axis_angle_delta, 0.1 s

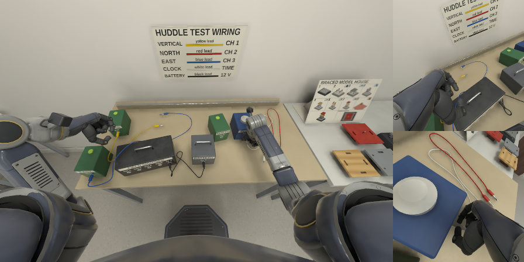R 506 -299 34, 11 34 -93, 7 -94 -34, 0, tips 17 36 106, 19 57 108, 6 45 62, -11 43 56, -22 42 51. L 372 298 308, 0 -35 -94, -100 0 0, 9, tips 18 -30 106, 18 -64 108, 6 -43 74, -10 -40 66, -22 -39 60. Base. Camera 105 -1 701, 58 -1 -81, -2 -100 0

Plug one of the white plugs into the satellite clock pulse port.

right position: 0.4 0.0 0.1; rotation: 0.14 -0.93 0.35 0.2; gripper: 0.1; thumb: 0.4 1.1 -0.6; index: 0.1 -1.1 -0.7; middle: 0.0 0.0 0.0; ring: 0.0 0.0 0.0; little: 0.1 -0.1 0.0
left position: 0.0 0.0 0.0; index: 0.0 0.0 0.0; middle: 0.0 0.0 0.0; ring: 0.0 0.0 0.0; little: 0.0 0.0 -0.1
base: 0.0 0.0 0.0
